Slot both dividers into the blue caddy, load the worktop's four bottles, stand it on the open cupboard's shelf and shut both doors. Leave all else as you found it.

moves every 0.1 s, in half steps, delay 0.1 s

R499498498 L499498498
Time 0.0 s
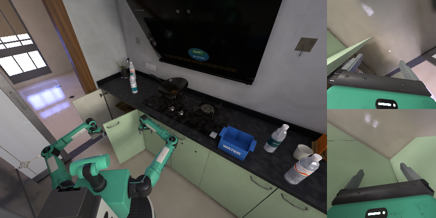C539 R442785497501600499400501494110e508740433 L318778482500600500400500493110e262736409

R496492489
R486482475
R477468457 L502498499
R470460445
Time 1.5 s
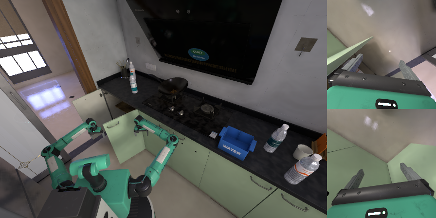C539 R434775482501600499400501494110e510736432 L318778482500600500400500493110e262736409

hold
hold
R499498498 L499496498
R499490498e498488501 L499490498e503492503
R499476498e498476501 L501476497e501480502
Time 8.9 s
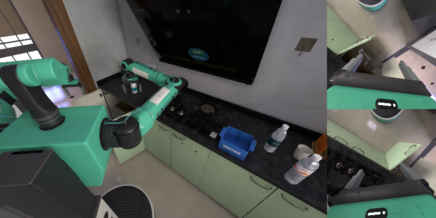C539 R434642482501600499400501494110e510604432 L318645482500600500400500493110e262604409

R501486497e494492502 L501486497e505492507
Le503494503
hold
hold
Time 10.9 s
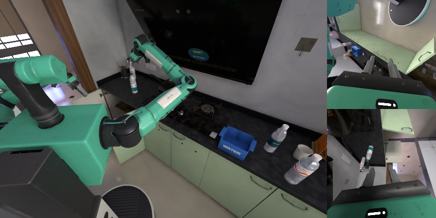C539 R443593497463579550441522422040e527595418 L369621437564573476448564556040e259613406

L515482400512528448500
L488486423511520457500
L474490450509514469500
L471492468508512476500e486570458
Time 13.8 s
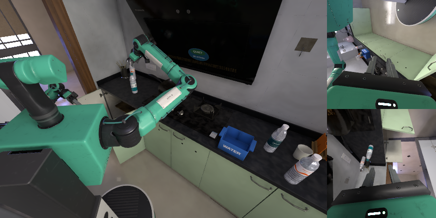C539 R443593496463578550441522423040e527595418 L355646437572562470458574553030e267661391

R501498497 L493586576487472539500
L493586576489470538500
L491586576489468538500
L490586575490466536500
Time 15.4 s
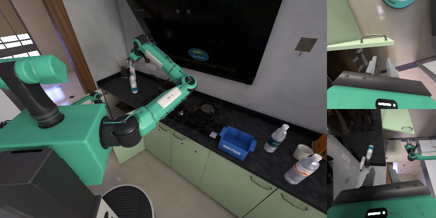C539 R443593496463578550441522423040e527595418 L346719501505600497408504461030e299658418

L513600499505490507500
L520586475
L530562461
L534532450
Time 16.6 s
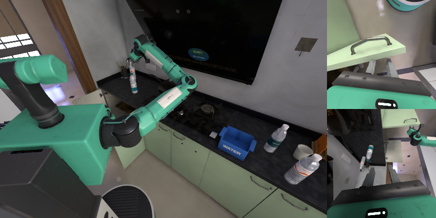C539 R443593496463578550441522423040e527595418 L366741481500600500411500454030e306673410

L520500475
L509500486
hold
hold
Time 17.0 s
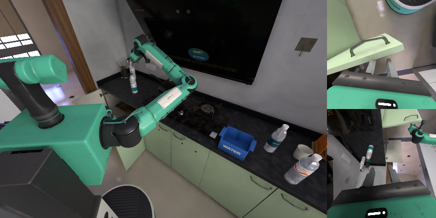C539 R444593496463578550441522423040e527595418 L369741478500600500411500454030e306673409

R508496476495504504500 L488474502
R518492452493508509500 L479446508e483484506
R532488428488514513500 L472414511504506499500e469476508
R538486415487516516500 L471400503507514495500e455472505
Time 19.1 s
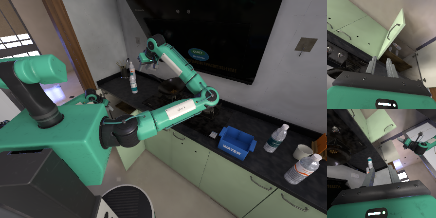C539 R463587458455579542421488439040e548598389 L384675468527590534406518528030e288656414

B500499499
B501494497
B502488493
B503481489
B503475485
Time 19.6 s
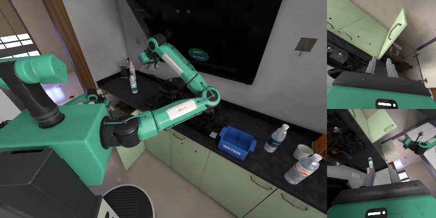C539 R467587458456579543420488441040e553598387 L388676469528590534406518529030e295656417

B504468481
B505462477
B505456474
B505451471
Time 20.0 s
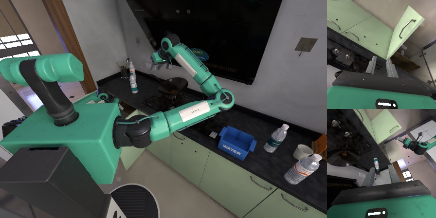C539 R486587456458579545418488445040e567598382 L407676472530590533408518534030e309656423

B506446468
B507442466
B507437463
B507434461
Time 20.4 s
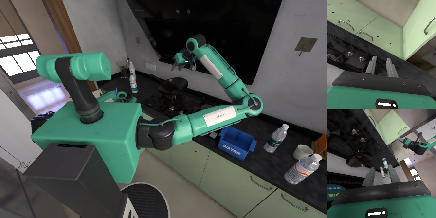C539 R524587450463579549412488453040e601598366 L448676473533590529412518543030e350656437

B507431459
B508428457
B508426456
B508425456
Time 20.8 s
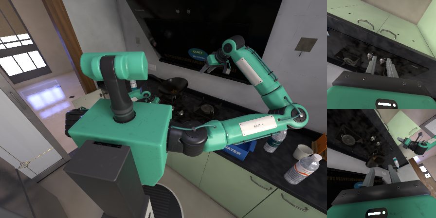C539 R568587438469579553407488464040e634598345 L495676470536590525417518553030e393656446

B508424455
B508423455
B507424455
B507426456
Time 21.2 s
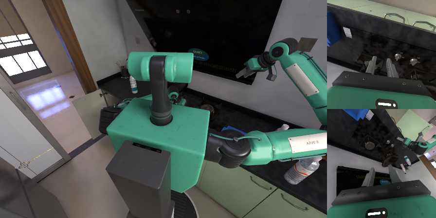C539 R607587422475579556404488475040e658598325 L538676462539590521424518563030e429656449

B508427456
B508429458
B507432460
B507436462
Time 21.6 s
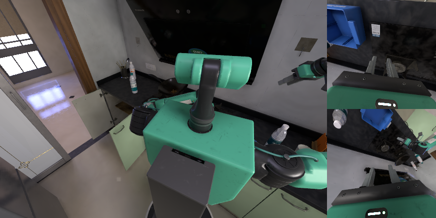C539 R648587398483579559402488487040e687598297 L585676448541590516433518572030e475656448

B507439464
B506443466
B506448469
R496498500 B505454472
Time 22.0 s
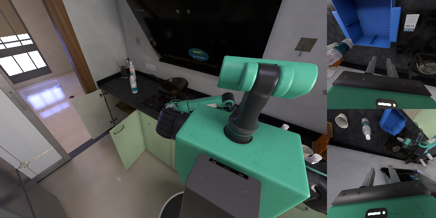C539 R684587372490579561401488499040e711598264 L626676429542590511441518579030e521656442

B505460476
B504465480
B504471483
B503477487
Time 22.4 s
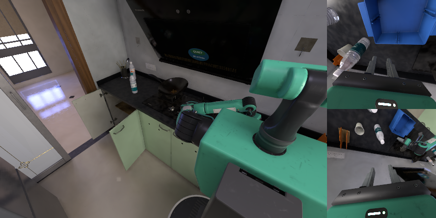C539 R702587356494579561401488506040e722598247 L649676416543590508447518583030e542656436

B502484490
B501491494
hold
hold
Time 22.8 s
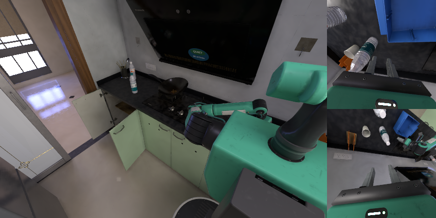C539 R709587349495579561401488508040e725598242 L657676410543590507449518584030e549656434

hold
hold
hold
R514518508498502501494 L482480503496498495500
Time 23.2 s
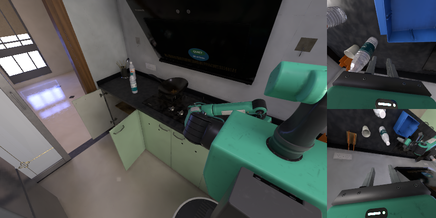C539 R709587350495579561401488508040e725598242 L657676411543590507449518584030e549656434

R525540520494506500500 L463460510490496491500
R538562532490510502500 L451442523483494485500
R549572537488512502500 L452432538480494482500
R557580536488512502500 L461430556480494482500
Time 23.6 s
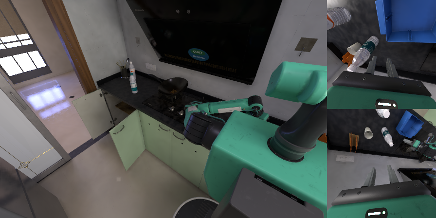C539 R714595353497581558402487512034e725600243 L651669413549587503448526581030e541655436

R559580535488512502500 L475434570480494482500
R559580535488514502500 L490442579481496484500e464490505
R557580538488514502500 L498450584482496486500
R557580538490514502500e507514540 L503462576486496491500
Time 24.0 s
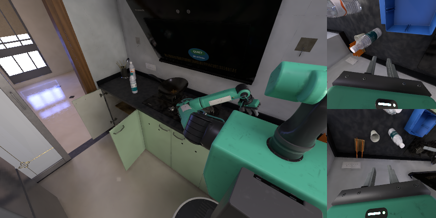C539 R726612361500586551403486522034e727604249 L646655426559580493450544574030e530652438

R557580538489514500500e508510542 L503472559490498491500
R559576535489514500500 L501484532
R559578535489514500500 L498492511
R557580536489514500500
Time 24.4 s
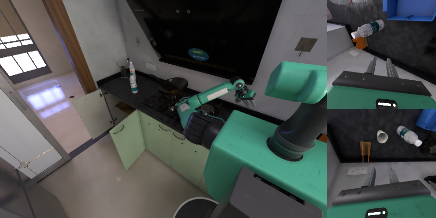C539 R740632370503591542407488534034e729608259 L646649439564576487452553570030e528650439

R557578536489514500500
R557578538489514500500
R557578538489514500500
R557578538490514497500
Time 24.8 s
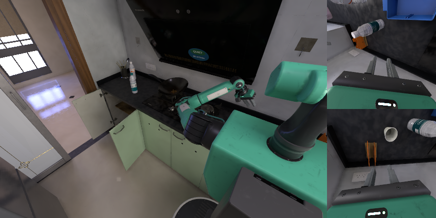C539 R753649378506594534411490544034e729613271 L646649439564576488451553570030e528650439

R559576535490514497500e496518572
R559578535490514497500e493516578
R557576538490516497500
R557576538490516497500
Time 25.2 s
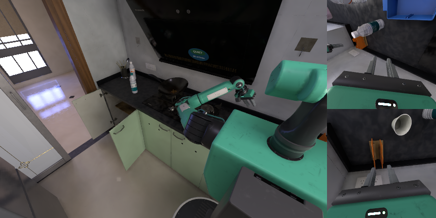C539 R765666385510596526415494553034e728617285 L646649439564576488451553570030e528650439

R557572538490514497500
R548564531492512497500
R537548524495510498500
R520524512
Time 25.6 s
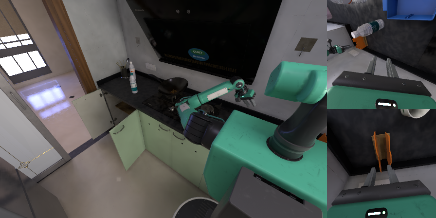C539 R775680392512597519420499560034e724621299 L646649439564576488451553570030e528650439

R506504504499502498500
hold
hold
hold
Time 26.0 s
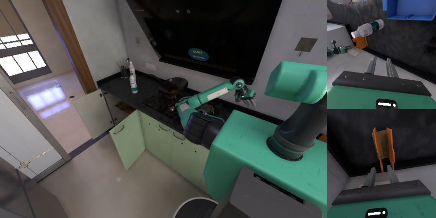C539 R778684394513598517422500562034e722622304 L646649439564576488451553570030e528650439

hold
R496510495
R495522491
R495538487
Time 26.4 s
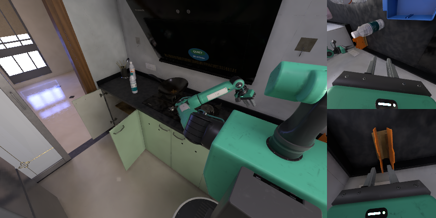C539 R778686393513598517422500562034e722623304 L646649439564576488451553570030e528650439

R496546489502500499500
R495556493e494522511
R497556499
R498548501
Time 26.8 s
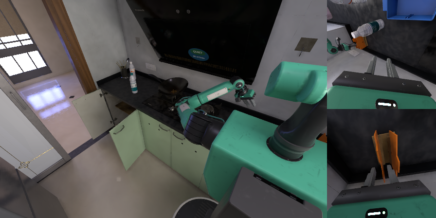C539 R778696392514598518422500562034e722627303 L646649439564576488451553570030e528650439

R497538499
R497518497
R497504497
hold
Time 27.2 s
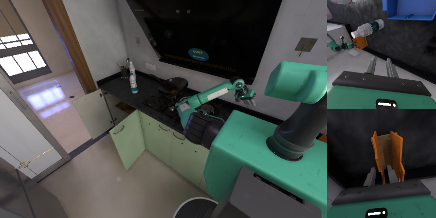C539 R778703392514597518422500562034e720630305 L646649439564576488451553570030e528650439

hold
R497498499500500500466
hold
hold
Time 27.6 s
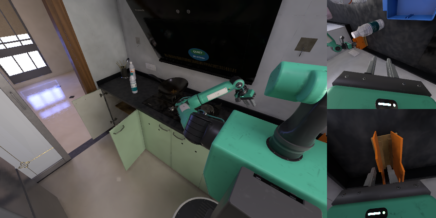C539 R778703392514598518422500562011e720631305 L646649439564576488451553570030e528650439

hold
R497494499
R497478499
R497460499
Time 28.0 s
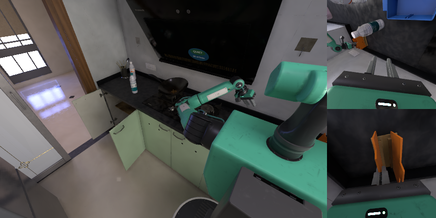C539 R778702392514598517422500562004e721630304 L646649439564576488451553570030e528650439

R497436497
R497416497
R499396496
R493386498e509446495
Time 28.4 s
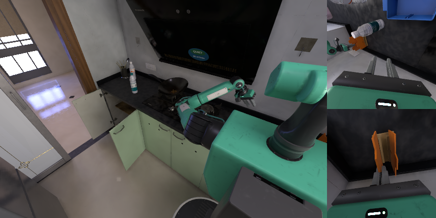C539 R778686392514597518422500562004e723623301 L646649439564576488451553570030e528650439

R476388499500496500500
R454396498501490497500
R428416498502484495500
R405434498502480495500
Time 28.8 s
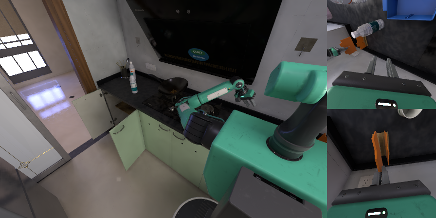C539 R772667392515597519419501559004e725616297 L646649439564576488451553570030e528650439

R394444498502478495500
R392446499502476495500
R392446499505474496500e505482474
R390446499505472496500e504480481
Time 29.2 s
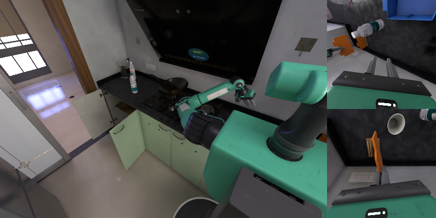C539 R751655392516596524411504545004e728612288 L646649439564576488451553570030e528650439

R390448497504470499500e502484489
R388450498504468499500e501486502
R389452500504468499500
R386456499502466499500
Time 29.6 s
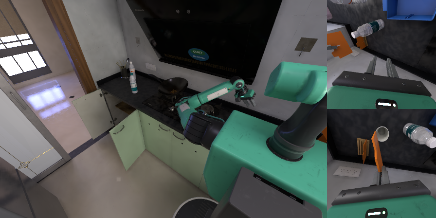C539 R726643392512594531403505522004e729608283 L646649439564576488451553570030e528650439

R382460500502464499500
R380466501503462501500
R377476504501460502500
R378486506499458503500e492492542
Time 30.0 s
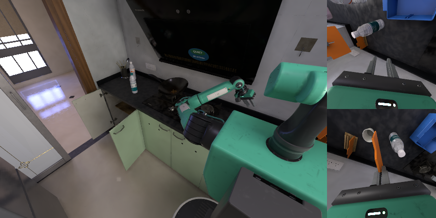C539 R702636392503594534400505496004e728606287 L646649439564576488451553570030e528650439

R377498509499458503500
R378508511499458503500
R381524514496460501500
R385534519496460501500
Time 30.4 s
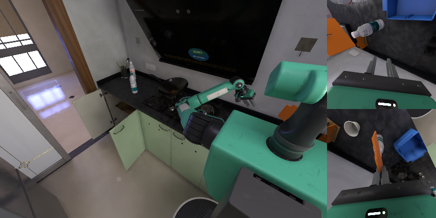C539 R677638394492595531406503467004e725607298 L646649439564576488451553570030e528650439

R390544521494464502500
R395550521494466500500e472520573
R400554524496468500500e467520575
R402558525496470500500
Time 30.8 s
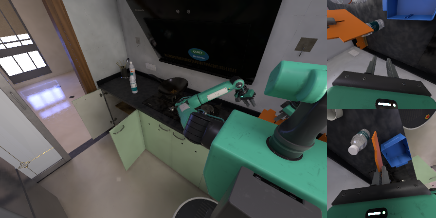C539 R657647399485596525416501446004e721610310 L646649439564576488451553570030e528650439

R408564527495474498500
R413566529497476497500
R413568529497476497500
R416568526497476497500
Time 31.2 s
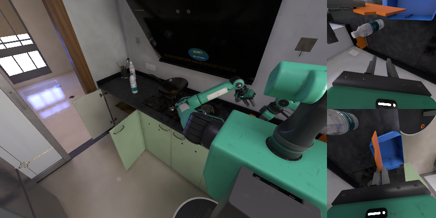C539 R636663406482597518429500429004e710618329 L646649439564576488451553570030e528650439

R430558523497480497500
R447546518497486497500e459518544
R471524509e474506527
R489506500500498500500
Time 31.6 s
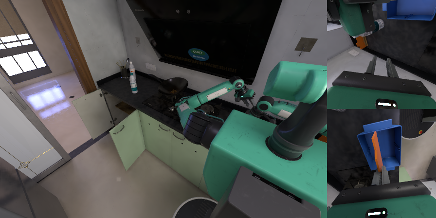C539 R624672410483598513437499422004e702622338 L646649440564575488451553570030e528650439

hold
hold
hold
hold
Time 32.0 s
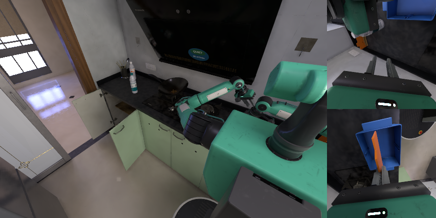C539 R624673410482598513437499422004e701622339 L646649439564575488451553570030e528650439

R501498497
R503498497
hold
hold
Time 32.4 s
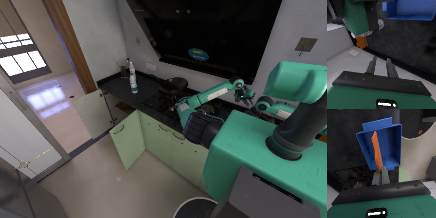C539 R624673410482598513437499422004e701622339 L646649440564575488451553570030e528650439

hold
R493502492502500499500
R486508486
R489512487503500501500
R495514493
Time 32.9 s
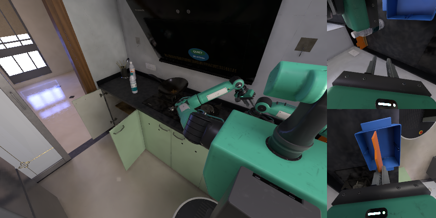C539 R622674409483597514437500422004e701623338 L646649440564575488451553570030e528650439

R501512497
R501512497
R501514497
R501520497
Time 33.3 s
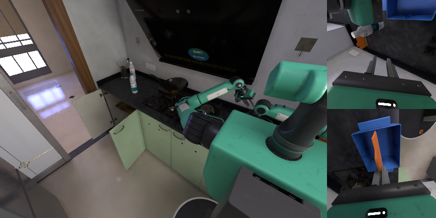C539 R622677408482597515437500422004e701625338 L646649440564575488451553570030e528650439

R501526497
R500532496
R501544497
R501552497
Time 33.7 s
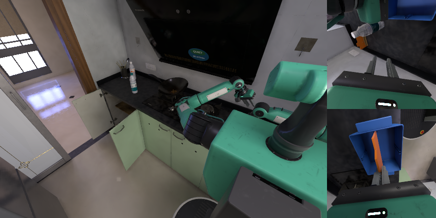C539 R622682408482597514437500422004e701628337 L646649439564575488451553570030e528650439

R499552498
R499548498e495520498
R501552497
R501556497
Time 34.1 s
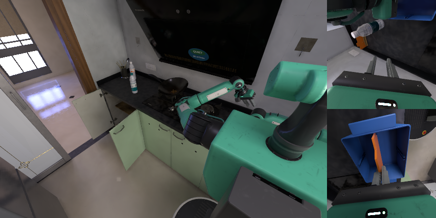C539 R622695408482597515437500422004e699635336 L646649439564575488451553570030e528650439

R501548497
R501534497502500499500
R501516497
hold
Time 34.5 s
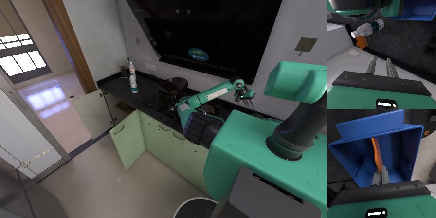C539 R622703409482597515438500422004e698638336 L646649439564576488451553570030e528650439

R501508497
hold
R501508497500500500530
hold
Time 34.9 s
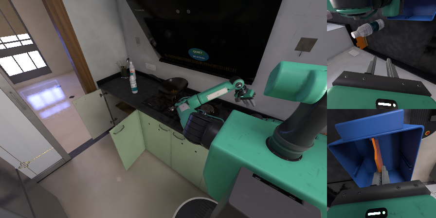C539 R622703408482597515438501422004e698638336 L646649439564575488451553570030e528650439

R499502498500500500500
hold
R501492497 L499494498500498500500
R501470497 L496486519496494495500
